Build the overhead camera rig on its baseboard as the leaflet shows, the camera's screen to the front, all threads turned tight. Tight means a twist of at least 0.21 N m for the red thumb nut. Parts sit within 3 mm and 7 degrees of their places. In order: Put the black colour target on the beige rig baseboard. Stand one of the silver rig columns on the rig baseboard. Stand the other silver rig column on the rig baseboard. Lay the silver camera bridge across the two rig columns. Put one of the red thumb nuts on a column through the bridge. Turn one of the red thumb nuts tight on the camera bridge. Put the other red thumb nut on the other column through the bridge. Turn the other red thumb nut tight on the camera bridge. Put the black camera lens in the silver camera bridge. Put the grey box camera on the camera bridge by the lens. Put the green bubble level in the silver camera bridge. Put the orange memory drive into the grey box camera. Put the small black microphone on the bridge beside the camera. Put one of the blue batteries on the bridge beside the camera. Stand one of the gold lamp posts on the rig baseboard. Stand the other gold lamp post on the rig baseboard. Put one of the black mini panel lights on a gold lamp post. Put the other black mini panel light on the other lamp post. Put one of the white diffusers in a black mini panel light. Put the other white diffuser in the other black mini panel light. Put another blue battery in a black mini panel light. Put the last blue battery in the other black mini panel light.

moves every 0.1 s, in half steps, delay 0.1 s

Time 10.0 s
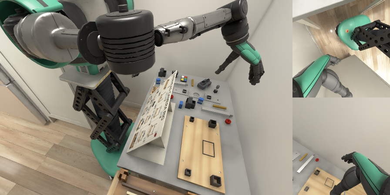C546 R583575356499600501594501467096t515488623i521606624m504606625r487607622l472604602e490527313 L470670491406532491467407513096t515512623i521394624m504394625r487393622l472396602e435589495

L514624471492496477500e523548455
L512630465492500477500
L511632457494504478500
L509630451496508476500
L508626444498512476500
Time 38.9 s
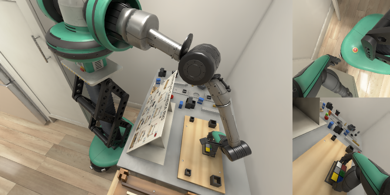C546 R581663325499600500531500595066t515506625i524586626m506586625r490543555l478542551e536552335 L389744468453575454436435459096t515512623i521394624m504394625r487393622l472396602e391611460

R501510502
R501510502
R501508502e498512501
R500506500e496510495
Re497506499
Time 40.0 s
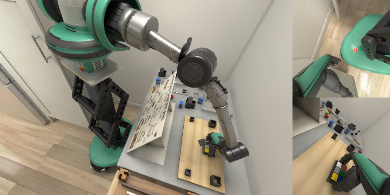C546 R581665325500600500531500595066t515506625i524586626m506586625r490543555l478542551e536555335 L389744468453575454436435459096t515512623i521394624m504394625r487393622l472396602e391611460

R500500500t500501500i500500501m500500501
Rt500499500i500501500m500501500
R500500500t500498500i500502500m500501500
Rt500498500m500502499
Rt500497500i500503500m500503500
Rt500494500i500506500m500506500r500498504l500499503
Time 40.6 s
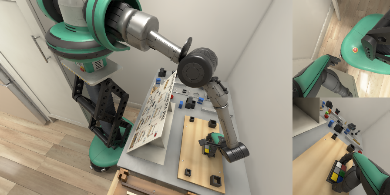C546 R581665325499600500531500595070t515503625i524588626m506588625r490543555l478542551e536554335 L389744468453575454436435459096t515512623i521394624m504394625r487393622l472396602e391611460

R500498500t500494500
R498486501t500498500r500498507l501498506
R497472499r500499504l501499503
R499462498
R500462500r500500502l500500502
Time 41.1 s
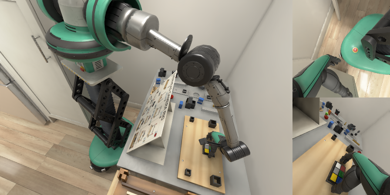C546 R581662325500600500531500595081t515498625i524594626m506594625r490541562l479539556e535551333 L389744468453575454436435459096t515512623i521394624m504394625r487393622l472396602e391611460

R502476499
Rr500500502
Rr500500502l500500502
R500500500r500500502
hold
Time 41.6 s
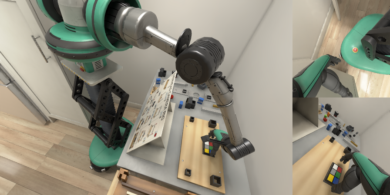C546 R581657325500600501531500595080t515499625i524594626m506594625r490540564l478539558e533546329 L389744468453575454436435459096t515512623i521394624m504394625r487393622l472396602e391611460

Rt500499500i499502500m500501500r500500502
Rt500496500i498506500m499504501r499498514l501498505
Rt500492499i498507499m499508500r498512541l501500526
Rt500490498i498507499m498510500r497546554l497524547
Ri499506499m498508500r498564541l492559540
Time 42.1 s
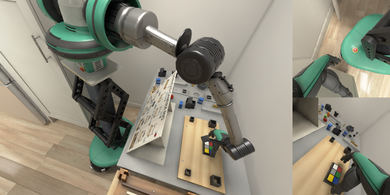C546 R581657325500600501531500595092t515494624i522600625m505600626r489542593l480536575e533546329 L389744468453575454436435459096t515512623i521394624m504394625r487393622l472396602e391611460

Rm499505500r499549517l492563518
Rr500529500l496540499
Rr500512498l500517493
hold
hold
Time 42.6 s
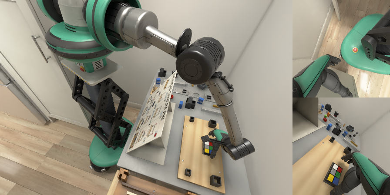C546 R581657325499600501531500595096t515488623i522606624m504606625r487606622l473601604e533546329 L389744468453575454436435459096t515512623i521394624m504394625r487393622l472396602e391611460

hold
R500478500
R497454499t500509502i499495501m500497500r500497500l499497502
R499424498502502499500t500514502i499489501m500492500r500491500l500492504
R497406499t500517502i500486501m500488500r500488500l500490505e453430456
